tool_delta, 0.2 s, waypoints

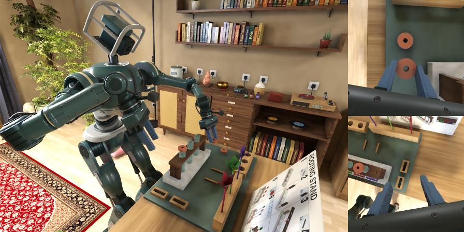R -62 322 540, 47 88 -3, -6 0 -100, 54. L 225 539 937, 30 91 -28, -68 0 -73, 36. Base. Camera 616, 1 40 92, 100 -2 0

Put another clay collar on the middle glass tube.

L518500459500500500465 B500500500
